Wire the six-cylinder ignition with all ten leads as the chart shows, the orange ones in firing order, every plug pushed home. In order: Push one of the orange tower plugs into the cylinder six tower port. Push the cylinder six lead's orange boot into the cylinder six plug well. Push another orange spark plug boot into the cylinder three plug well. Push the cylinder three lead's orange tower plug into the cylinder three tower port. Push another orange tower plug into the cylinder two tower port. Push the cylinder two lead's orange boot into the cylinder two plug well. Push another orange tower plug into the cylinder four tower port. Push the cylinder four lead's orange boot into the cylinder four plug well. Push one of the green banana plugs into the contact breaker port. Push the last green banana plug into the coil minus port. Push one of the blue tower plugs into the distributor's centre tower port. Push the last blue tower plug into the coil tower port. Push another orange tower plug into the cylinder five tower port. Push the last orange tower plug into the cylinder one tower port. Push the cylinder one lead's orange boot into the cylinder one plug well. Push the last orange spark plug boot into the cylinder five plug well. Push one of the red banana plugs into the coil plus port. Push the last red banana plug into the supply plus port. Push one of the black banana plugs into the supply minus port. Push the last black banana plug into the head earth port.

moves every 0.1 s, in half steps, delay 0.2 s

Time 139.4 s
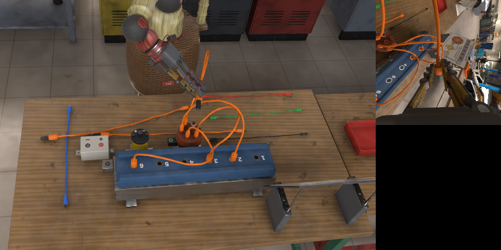C551 R534746482574561473555421473021e501696603

R479570477543530474500e478546448
R484572481544528476500
R485572483544528476500
R487574487546526475500
R487576488546526477500
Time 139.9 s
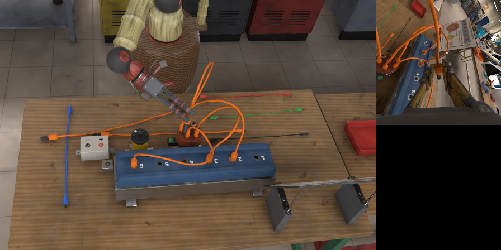C551 R527766472581554475520436426021e495706590

R490576489546526477500
R491574491545526478500
R495572494541522479500
R501566493535520480500
R512554492527514487500
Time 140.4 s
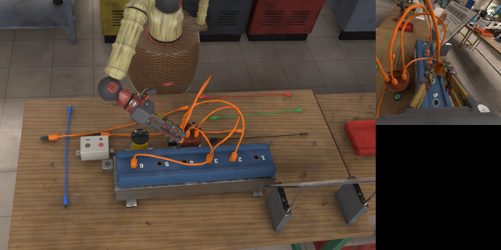C551 R523788468586546477489474404021e489716579

R520542495518510491500
R525528496509506496500
R524520499
R520510499
R513504498
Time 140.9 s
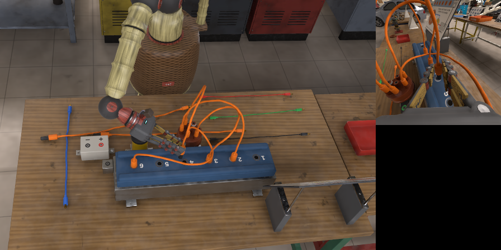C551 R526802466588541477475499403021e488724572

R507500501
hold
hold
hold
hold
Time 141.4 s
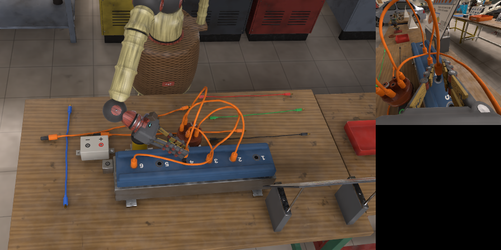C551 R529805465588541477475499403021e489725571

hold
R505496502
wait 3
R502498504
R503500505
R504504504502500499500
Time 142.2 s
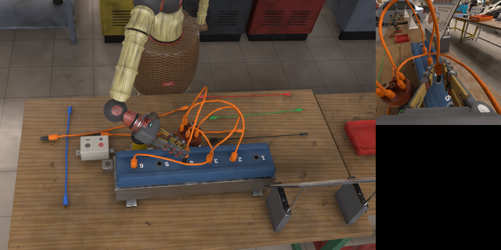C551 R529805465588541477475499403021e490725571

R504506504
R504506504502502499500
R504506504503502501500
R504504504
R504502503
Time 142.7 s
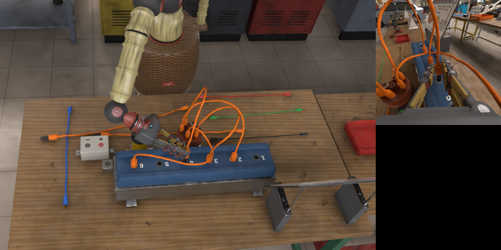C551 R530807465588541477475500403021e490726571

R501502502
R501502502
R501504502
R502506504
R502508504
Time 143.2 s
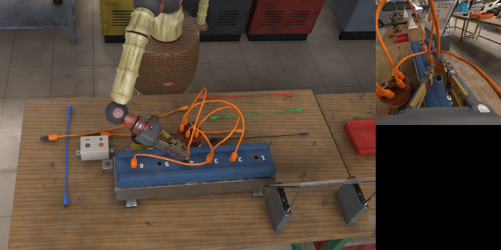C551 R530809465588541477475501403021e490727570

R502510504
R504510503
R504506503
R504508503
R504512503
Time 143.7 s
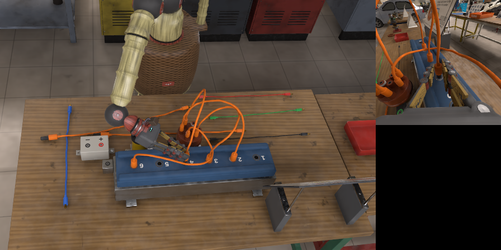C551 R530812465588541477475501403021e490728570

R504514503
R504518503
R504516503
R504518503
R504520504501500502500
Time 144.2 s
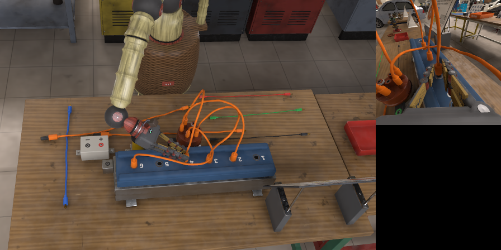C551 R530813465588541477475501403021e489730569

R504524504
R504528504
R506526504
R504524504
R504522504
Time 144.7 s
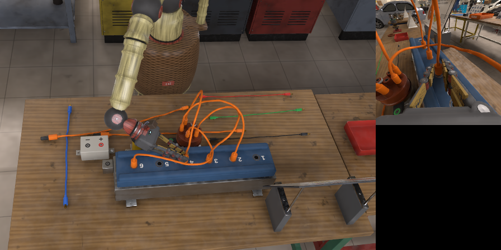C551 R530816465589540477475501403021e489732567

R504524504
R506530504
R506534504
R506538504
R506538504
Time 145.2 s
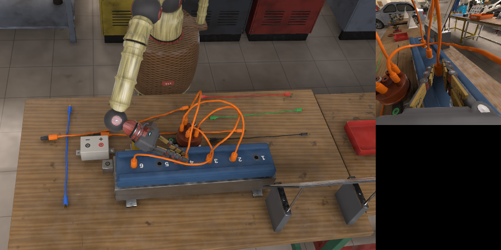C551 R530817465589539477475500403021e489733567

R502498499500500500500
hold
hold
hold
hold
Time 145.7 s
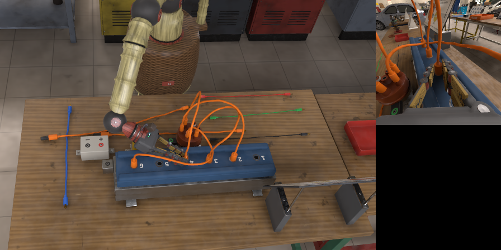C551 R530818465590538478475502403021e488734566

hold
R503490501
hold
R503488501
hold
hold
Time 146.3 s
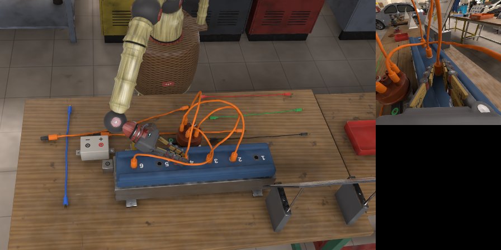C551 R530818465589539477475501403021e489733567

R502496504500500500500
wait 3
R502494504500500500510
R501492502498500501508
hold
hold
R501496502
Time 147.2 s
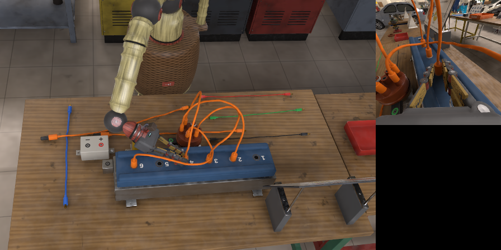C551 R530818465589539477475501403022e489733567

hold
hold
hold
hold
hold
hold
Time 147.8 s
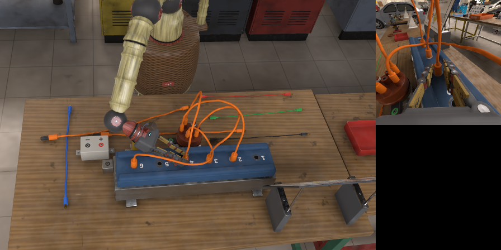C551 R530817465589539477475500403029e489732567

R496492504
R486488507
R475480513
R465470520499500498509
R451456531
R443444547
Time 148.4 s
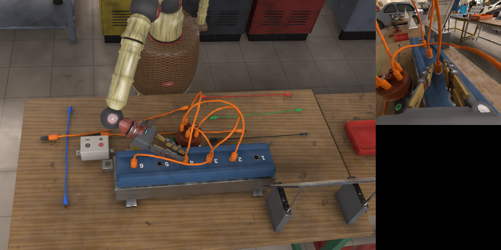C551 R525814466589539477475500403029e487731568

R443430565
R451420581
R465416596
R483420605501498502500
R504426610502496504500
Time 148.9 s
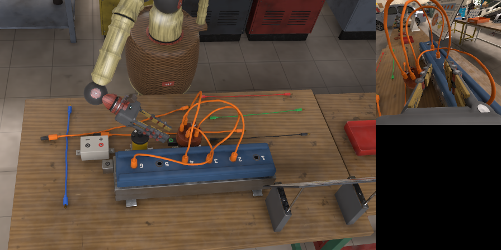C551 R510798482589538476474500404038e482718581

R526436614502494508500
R547450615503492514500
R564464613503490523500e559442600
R577480609504488534500e568448604
R588498604503484541500e568456604
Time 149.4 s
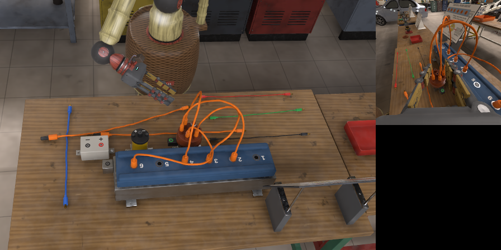C551 R515781512586546478476498403038e490697607

R594514594503482546500e562466596
R597532586504484547500e550478587
R596546575503484546500e536486567
R590562564503484546500e523494542
R587578553503486546500
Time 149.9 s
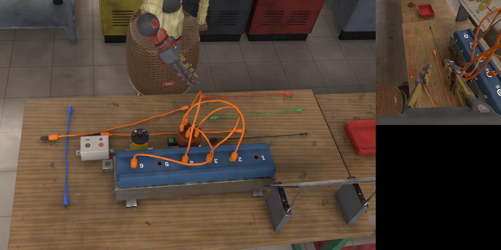C551 R540785538563576488490493401038e507686636

R581590540502486544500
R573598528501486542500
R564608520501486542500
R555614511501486542500
R544616503502488539500
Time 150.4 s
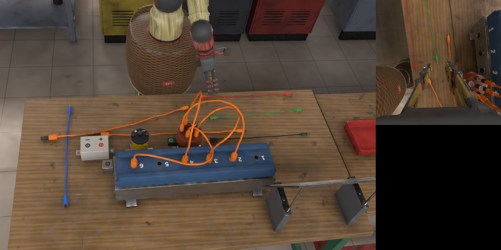C551 R562810549526597496507494400038e514685636

R530612498501490533500
R519600497500492527500
R508578498499494516500
R502556499499496507500
R496532502
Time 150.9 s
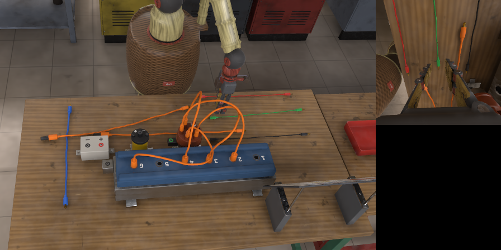C551 R572841549493600498518500402038e534696614

R496516502
hold
hold
hold
R496498502
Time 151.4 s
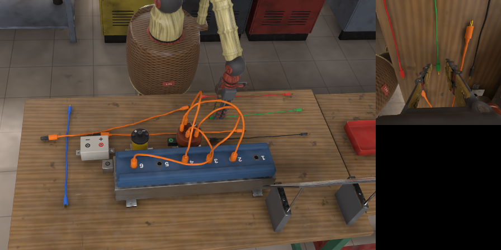C551 R573848548491600498519500402038e538701609

hold
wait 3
R496496500
hold
hold
R496498502
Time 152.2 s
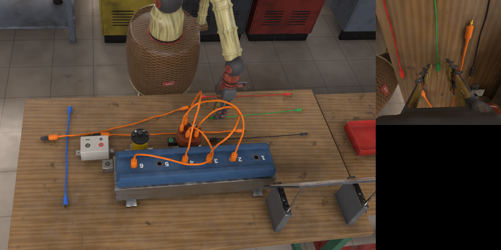C551 R572848548491600498519500402038e538701609

hold
R496496502500500500482
R496500502
R496504502
R495508503
R495506503
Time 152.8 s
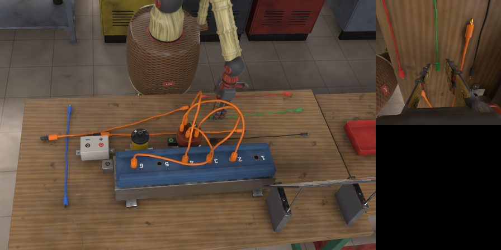C551 R572848548491600498519500402038e538701608

R495506503
R494506501501502497500
R494508501
R496508502
R496508502
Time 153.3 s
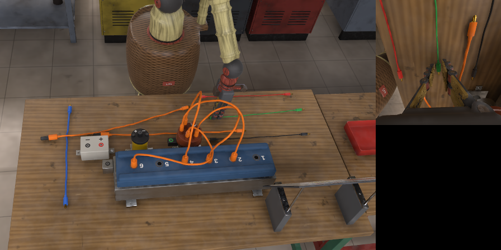C551 R571851549492600499519500402020e538702607

R496508502
R497508504
R499508503
R498508501
R498508501
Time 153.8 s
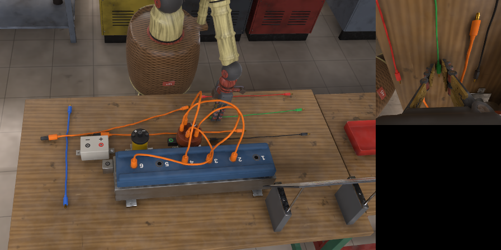C551 R571854549492600499518500402020e539704606

R497496504
R497496504
hold
hold
hold
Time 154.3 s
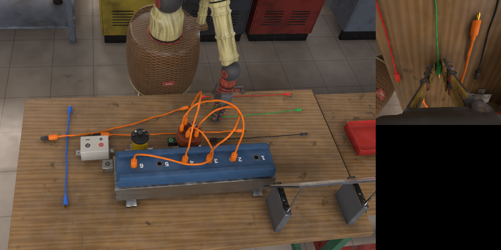C551 R571855549492600499518500402020e539704605

hold
hold
R498498501500500500480
hold
hold
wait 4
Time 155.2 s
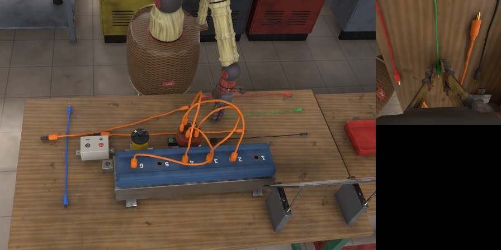C551 R571855548492600499518500402013e539705605

hold
hold
hold
R496490502
R496480502
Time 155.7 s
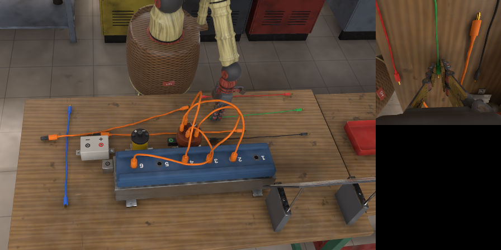C551 R571855548492600499518500402012e539705605

R496466500498500496500
R487458497496502493500
R473452491496506484500
R458452488495512473500
R441460485493516463500
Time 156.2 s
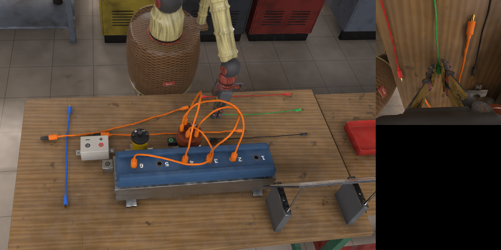C551 R570849548495600497518498402012e536701609

R427468483489518456500
R419472482488520454500
R418472483488520454500
R419474481487520453500
R419474476486522451500
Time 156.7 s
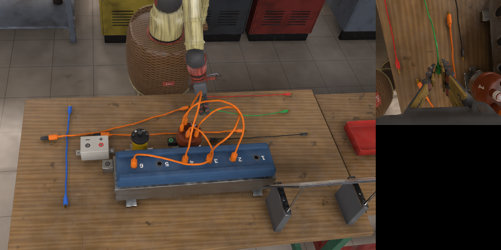C551 R554839544529595488500488401012e517696620

R418474470486522449500
R419474463485522447500e449540470
R424474455487522448500e441534440
R430476450487520448500e433538429
R437476442487520448500
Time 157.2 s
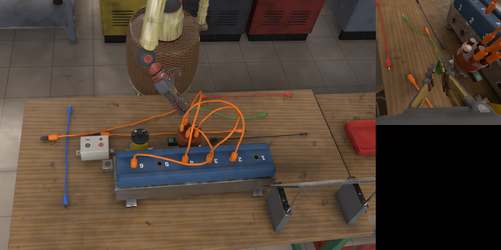C551 R532832536566568468473482405012e503706624

R444478434486522446500
R458480429486522449500
R475488432488520454500
R492496439491516464500
R508504449494510474500e486550445
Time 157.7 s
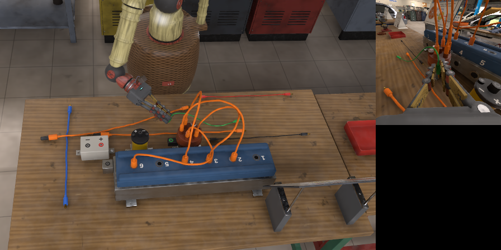C551 R515826518581527448448492415012e486721606

R520512465496506484500e495534451
R527516478e504522464
R526514489
R517508494
R510504497
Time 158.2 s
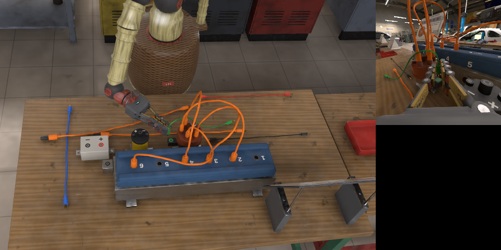C551 R514828506580507440440499420012e482732594

hold
R505498502
hold
hold
hold
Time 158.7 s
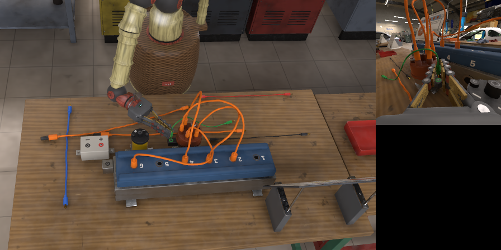C551 R517830504580507440440499420012e483733593

hold
hold
hold
R504496503
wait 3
R502496504
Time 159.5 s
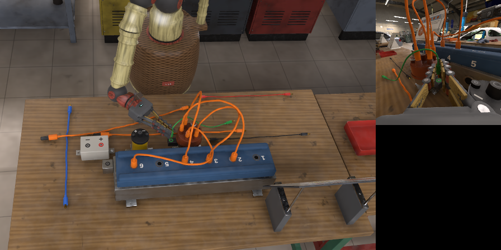C551 R518830504580507440440499420012e483733593

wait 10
R501500502
R501504502
R501506502497500499500
R499506503
R502506504
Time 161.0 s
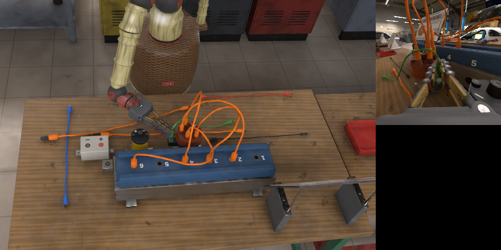C551 R518830504580507440440499420012e483734592

R505504502
R506502499
R506502499
R503504501
R501508502
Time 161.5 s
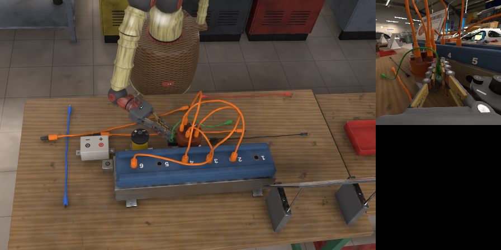C551 R518833504580506440440499420012e483736591

R501512502
R503510501
R503512501
R503510501500502500500
R503510501
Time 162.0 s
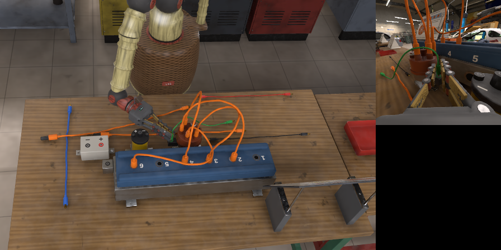C551 R518835504580506440440499420012e482738590

R503512501
R503514501
R503514501
R503510501
R503512501
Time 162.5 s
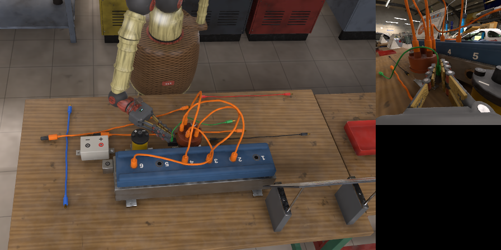C551 R518837504580505440440499420012e482740589

R503514501
R501498502500500500500
R503498501501500502500
hold
hold
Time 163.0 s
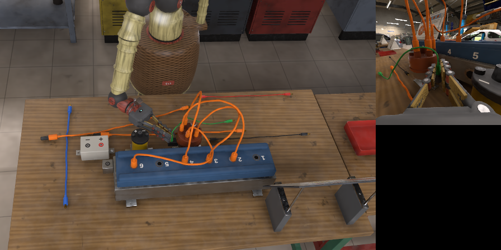C551 R518837504580504440440499420012e482741588

hold
hold
R503498501502502504500
R503496501
R503496501501500502500
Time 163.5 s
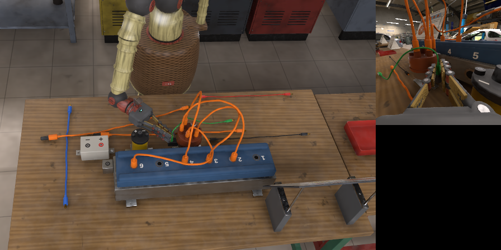C551 R518837504580505440440499420012e482740589

hold
hold
R502494504498500501510
R502494504498500501507
hold
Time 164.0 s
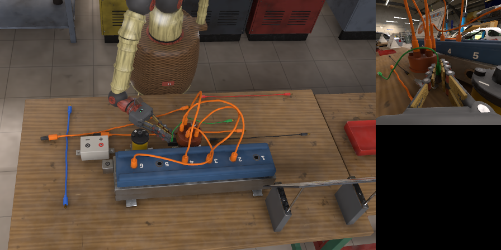C551 R518837504580506440440499420012e482739589

hold
hold
hold
hold
hold
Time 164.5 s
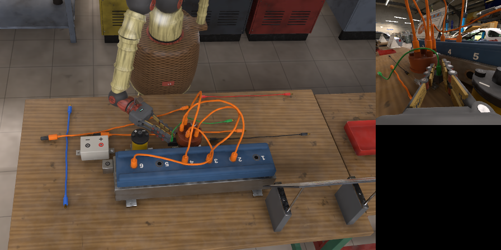C551 R518836504580506440440499420019e482739590

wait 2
R499496503
R495496507
R488492513
R483486520499498503500
R485474528493494508519
R495456534487488518500
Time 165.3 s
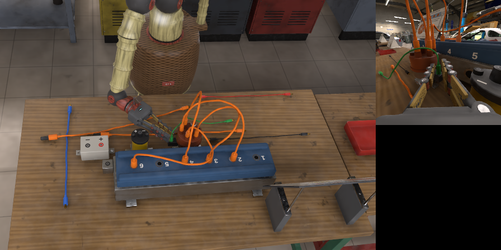C551 R517836505580506440440499420020e481738590

R509438540479480529500
R527418545469472540500
R539408550463468546500
R543404554460464549500
R544408556456462551500
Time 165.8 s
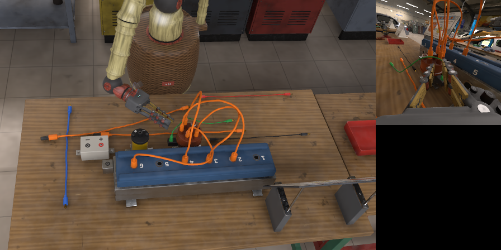C551 R517823514585515449454474415024e484725600

R542412557456462551500e557432590
R541416560455460549500e557444595
R541420560455460548500
R541426560454460546500
R541430560454458546500
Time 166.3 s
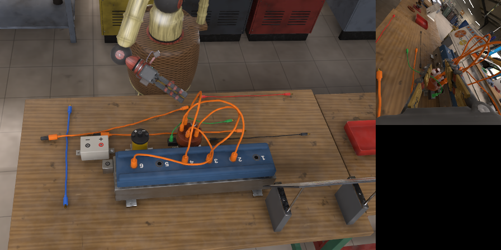C551 R528800529586538467504430429039e499704625

R543434559453458544500
R546438560452456542500
R550448560454454541500
R554456558456452538500
R559470555460448536500
